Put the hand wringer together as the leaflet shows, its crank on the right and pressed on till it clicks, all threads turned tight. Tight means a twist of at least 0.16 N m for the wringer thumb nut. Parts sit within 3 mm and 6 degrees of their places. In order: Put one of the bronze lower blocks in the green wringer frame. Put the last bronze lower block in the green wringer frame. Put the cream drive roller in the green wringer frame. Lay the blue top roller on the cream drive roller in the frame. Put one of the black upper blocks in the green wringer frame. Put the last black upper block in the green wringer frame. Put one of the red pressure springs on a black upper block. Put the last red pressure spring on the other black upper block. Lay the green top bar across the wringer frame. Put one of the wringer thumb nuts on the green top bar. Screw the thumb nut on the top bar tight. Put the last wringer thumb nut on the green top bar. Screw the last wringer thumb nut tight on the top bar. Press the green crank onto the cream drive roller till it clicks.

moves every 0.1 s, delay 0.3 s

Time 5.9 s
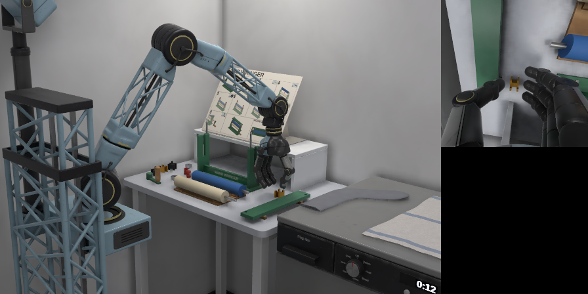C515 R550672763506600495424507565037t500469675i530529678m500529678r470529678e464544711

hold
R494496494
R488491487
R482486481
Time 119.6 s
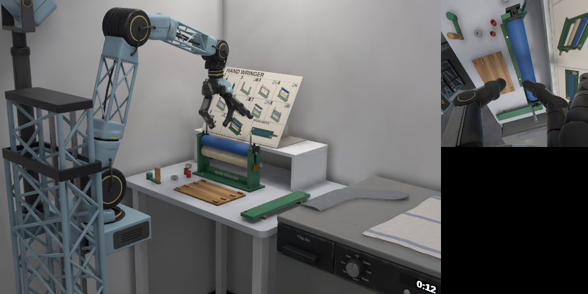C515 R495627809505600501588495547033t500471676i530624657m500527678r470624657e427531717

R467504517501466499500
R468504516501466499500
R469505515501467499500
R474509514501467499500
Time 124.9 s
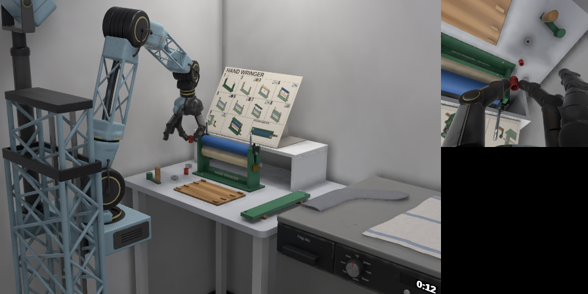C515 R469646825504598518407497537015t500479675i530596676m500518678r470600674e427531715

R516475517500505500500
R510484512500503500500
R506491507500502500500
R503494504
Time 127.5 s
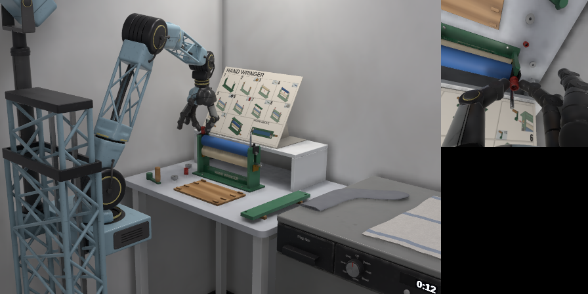C515 R481639838502599513414495550017t500479676i530595676m500519678r470598675e440537726

Rt500493500i500510495m500506500r500509495
Rt500494500i500517491r500515491
Rt500497500i500519489r500516490
Ri500516489r500514490
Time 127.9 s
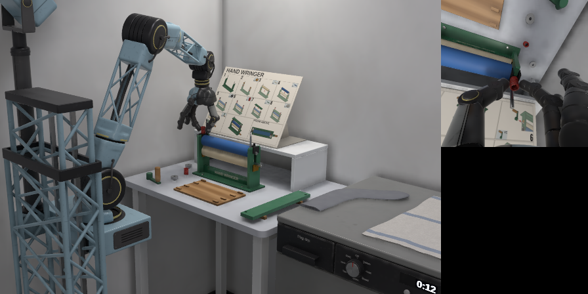C515 R481639838502599513414495550020t500477676i530595676m500520678r470598675e440537727

Ri500512491r500512491
Ri500510492r500510492
Ri500507494
Rr500503497
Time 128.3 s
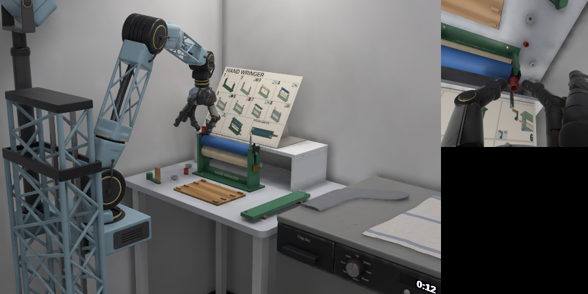C515 R481639838502599513414495550030t500472676i530614666m500525678r470614666e440537727

hold
Ri500502498r500501499
R500498500i500503497r500504497
R500489500
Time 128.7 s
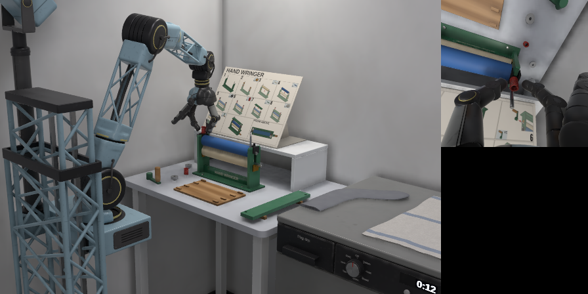C515 R481639838502599513414495550030t500472676i530623659m500526679r470624658e440537727

R500478500r500502498
R499471499
R498471499t500499500m500501500
R494481498500501500500t500498500m500502500
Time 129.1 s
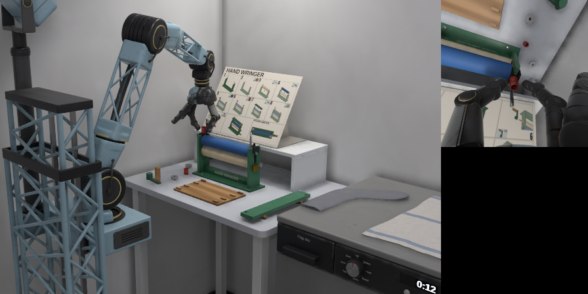C515 R481637839502599513414495550030t500472676i530622659m500526678r470624657e439537726

R488494496500502500500
R479510493500504500500
R472520491500505499500
R468529489500505499500
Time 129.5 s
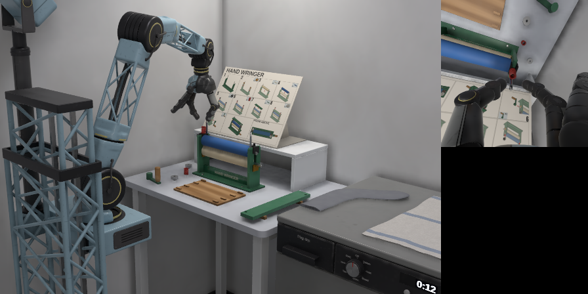C515 R480626838502599514414495551031t500472676i530622659m500526679r470625657e436535724

R469536490501506499500
R479544492501507498500
R488551496501507498500
R496555499501506499500
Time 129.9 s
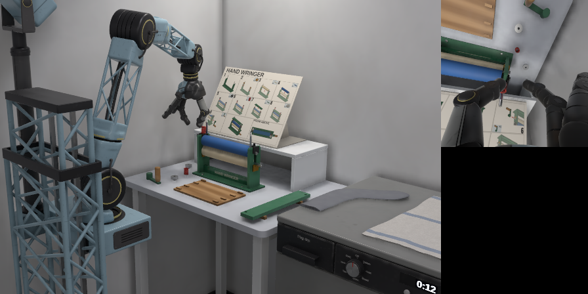C515 R470634835504599513418495556034t500470676i530622659m500527679r470625657e430533721

R498553499501506499500
R499544499501505499500
R499534500501504499500
R501523500501503499500
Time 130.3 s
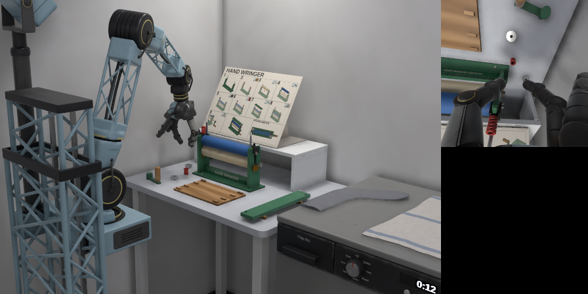C515 R463655833508599514424497565034t500470676i530622659m500528679r470625657e430534724

R500515500
R500508499500501500500
R500505499500501500500
R500503500
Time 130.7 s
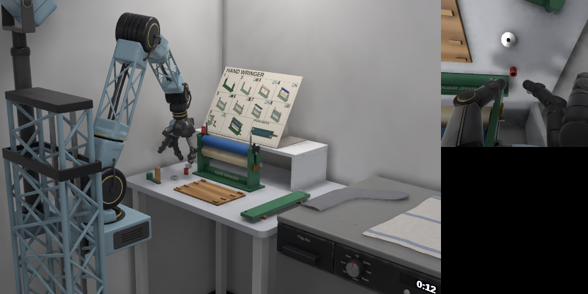C515 R463670833510598514428497570034t500470676i530622659m500528679r470625657e434537731

R500501500
hold
hold
hold
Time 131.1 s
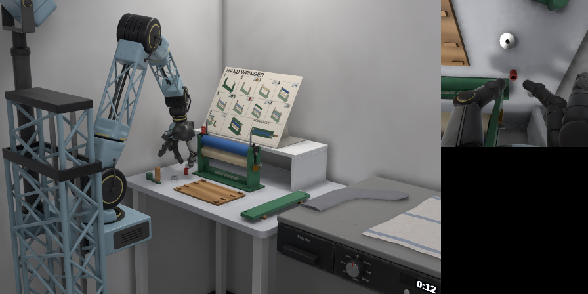C515 R463673833510598514429497570034t500470676i530622659m500528679r470625657e434537732

R501508500
R502517499
R501518499
R500513500t500502500i500502498m500497499
R499508500t500505500m500494499
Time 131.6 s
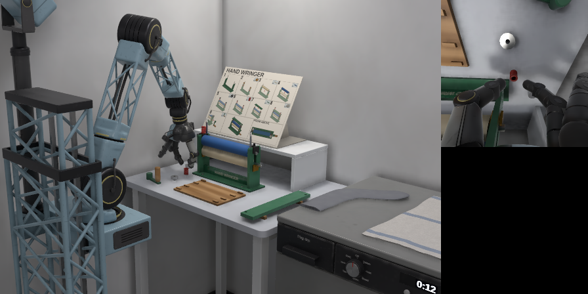C515 R464675832510598514429497570034t500470676i530622659m500528679r470625657e435538732

R500506500m500494500
Rt500505500i500503497m500495500
Rt500505500m500496500
Rt500505500m500495500
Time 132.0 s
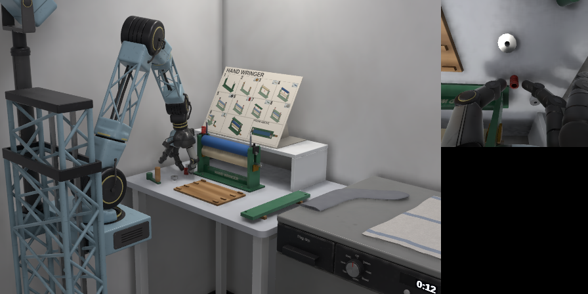C515 R464681833510598514429497570028t500473676i530621660m500524678r470625657e437539735

Rt500505500m500495500
Rt500505500m500495500
Rt500502499m500497498r500499501
Rt500504498i500501499m500492497r500495504
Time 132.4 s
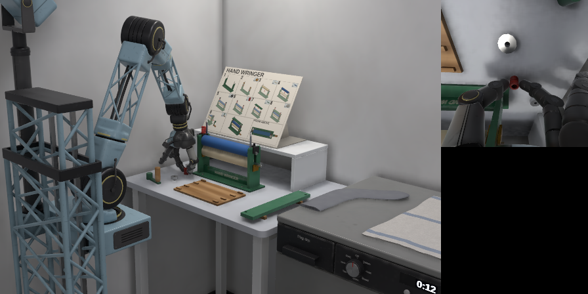C515 R464681832510598514429497570018t500478676i530621661m500519678r470625657e437539736

R500501500t500507497i500497503m500488495r500493506
Ri500493505r500493506
Ri500492506m500488496r500492506
Rt500507498i500492506r500492506
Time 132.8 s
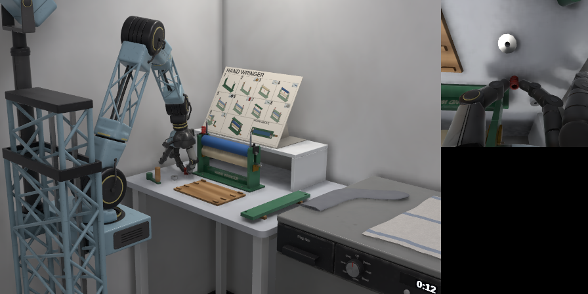C515 R464681832510598514429497570016t500479676i530620661m500518678r470622659e437539736

Ri500492505r500492506
R500495500r500492505
R500484500i500497502r500492505
R501472495i500495503r500493504
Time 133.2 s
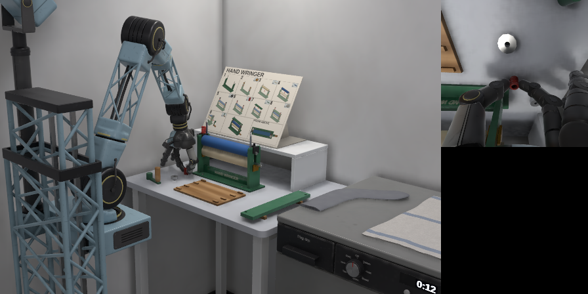C515 R464681832510598514429497570015t500479676i530611668m500517678r470613666e437540736

R500463486i500494503r500492504
R502457478i500497502
R507453470i500497501r500494503
R516454467i500497501r500494503
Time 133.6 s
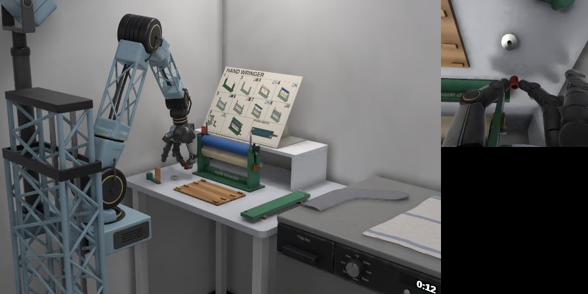C515 R464673831510598514429497570015t500479676i530605672m500517678r470604672e435538732

R527456466i500498501
R539460467499501500500i500497501r500497501
R547464469i500496502
R550467471i500497501
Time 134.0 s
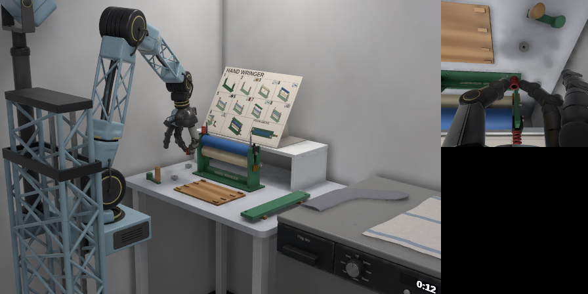C515 R468654818511598515429497570015t500479676i530599674m500517678r470597676e424531716

R552469472i500497501
R552469472
R552470472
R553472473
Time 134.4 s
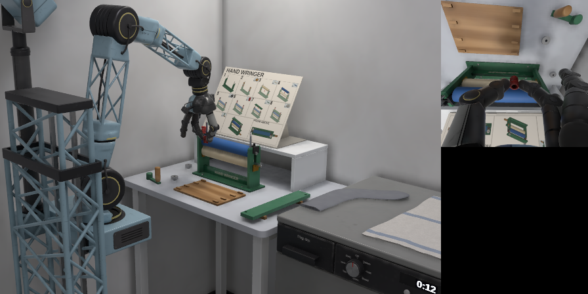C515 R487639805510598515429497570015t500479676i530596676m500517678r470594676e419529707

R554474475
R552479481
R546487488
R537495495500501499500
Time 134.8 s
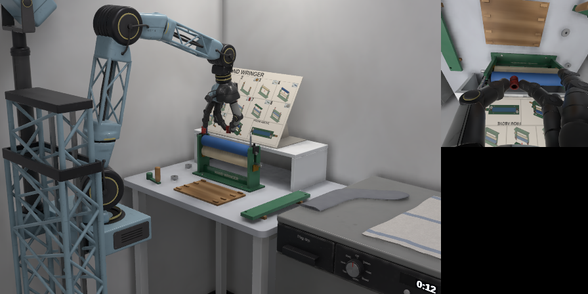C515 R509626794510598514429497570015t500479676i530595676m500517678r470594676e422529705

R525499498
R516500500
R509499500
R505500500
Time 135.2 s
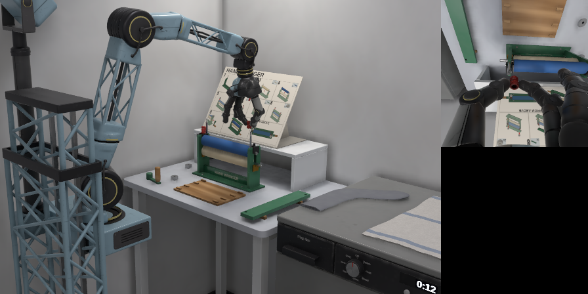C515 R527621789510598514430497571015t500479676i530595676m500517678r470594676e432531707

hold
hold
hold
hold
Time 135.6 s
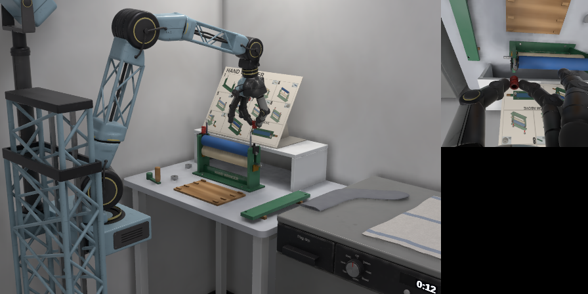C515 R531621789510598514430497571015t500479676i530595676m500517678r470594676e435532708

hold
R500506502498500502500
R501513503496500504500
R501523503
R500528501499500501500
R499526500
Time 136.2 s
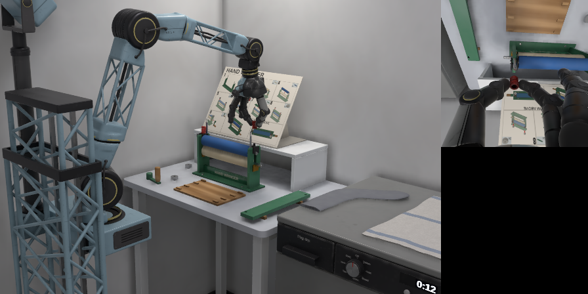C515 R531622789510599514430497571015t500479676i530595676m500517678r470594676e436532709

R501521500
R500515499500500500500
R499512500
R499509500
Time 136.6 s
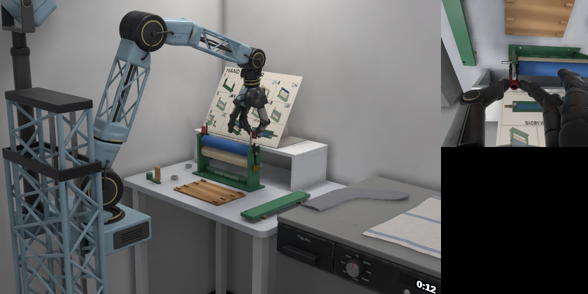C515 R531632790507599511430497571015t500479676i530595676m500517678r470594676e441534711

R500505500t500506498m500492497
R500502500t500502499m500497499
Rt500499500m500501500
hold
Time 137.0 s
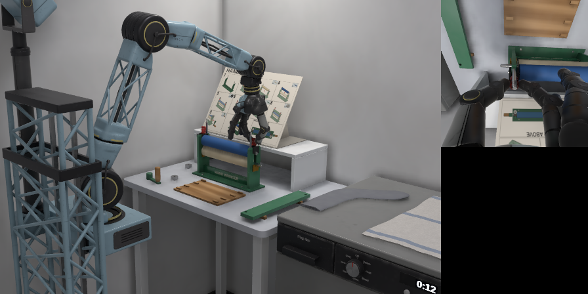C515 R531638790507599511430497571015t500479676i530595676m500517678r470594676e442535712

Rt500499500m500501500
Rt500499500m500501500
Rt500497500m500503500
Rt500493500i500510495m500506500r500510495
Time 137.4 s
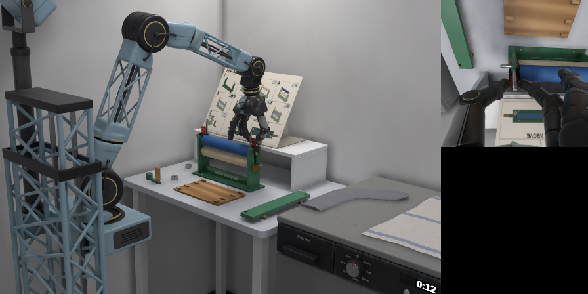C515 R531638790507599511430497571018t500478676i530595676m500519678r470594676e442535712

Rt500494500i500519489r500519489
Rt500497500i500520488r500520488
Ri500519487r500519487
Ri500513490r500513490
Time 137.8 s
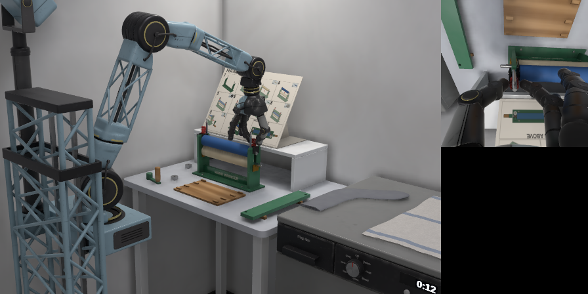C515 R531639790507599511430497571023t500475676i530596676m500522678r470596676e442535712

Ri500509493r500508494
Rr500505496
hold
Ri500501499
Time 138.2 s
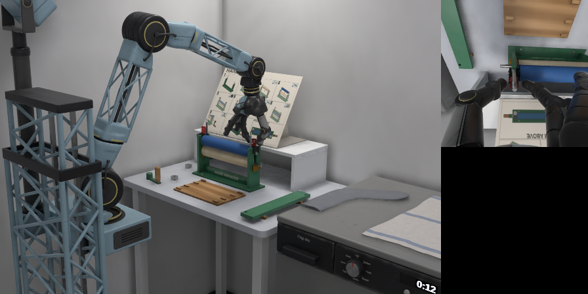C515 R531639790507599511430497571030t500472676i530619661m500525678r470619661e442535712

hold
R500499500
R500491500
R500482500
R500474500
R500472499
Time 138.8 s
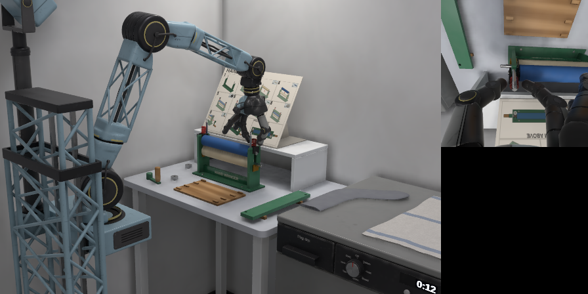C515 R531638790507599511430497571030t500472676i530624657m500525678r470624657e442535712

R500474500
R500480500
R500490500
hold
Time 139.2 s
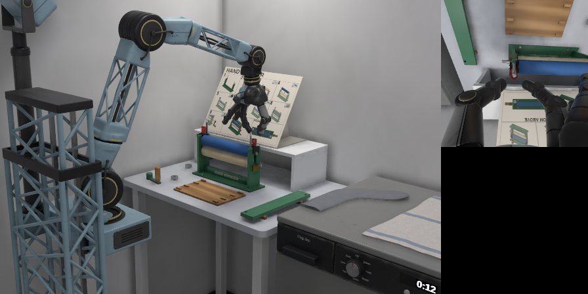C515 R531627790507599511430497571030t500472676i530625657m500525678r470624657e440534711

hold
R501500500
Rm500501500
R500500500t500491503i500495504m500509502r500496503
Rt500470507i500485512m500529505r500485511
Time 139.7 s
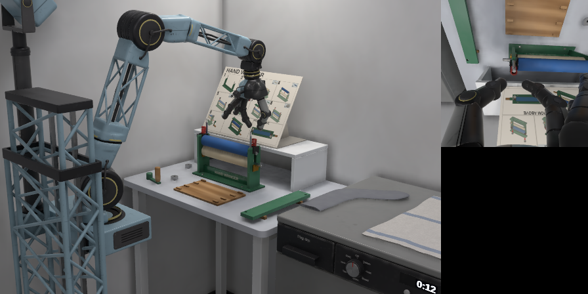C515 R531624790507599511430497571030t500472676i530625657m500525678r470624657e439533711

Rt500448504i500474518m500551503r500474517
Rt500444497i500471517m500553498r500472517
Rt500460494m500535495r500479511
Rt500478494m500520495
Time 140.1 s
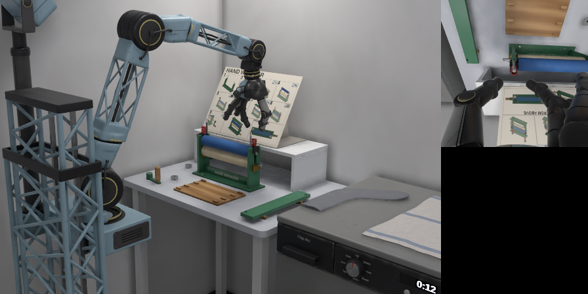C515 R531624790507599511430497571062t500457681i530616664m500542682r470616664e439533711

Rt500489496i500496502
Rt500495498
R499500499t500499499i500497501m500499500r500497501
R492500492t500504499i500494500m500494500r500494500
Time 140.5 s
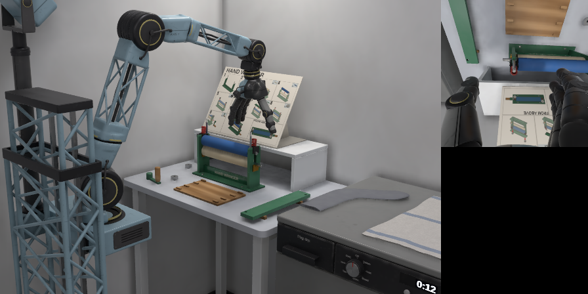C515 R531624790507599511430497571152t500411677i530592677m500588679r470591677e439533711

R484500483499500501500t500508500i500491500m500491500r500491501
R477500475t500510500i500490500m500490500r500490500
R476502471498500501500t500510500i500490500m500490500r500489500
R482509467498500501500t500509499i500489499m500489499r500489499
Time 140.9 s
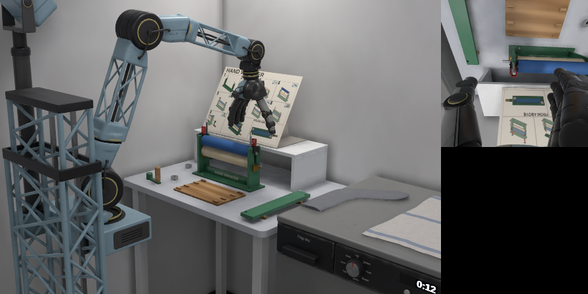C515 R529624788507599511430497571152t500411676i530586679m500586679r470586678e437533710

R493518466498500502500t500507499i500489499m500490499r500490499
R507530463498500502500t500506500i500490500m500490500r500490500
R518538462497499502500t500506500i500490500m500490500r500490500
R525542464497499502500t500507500i500489500m500489500r500489500
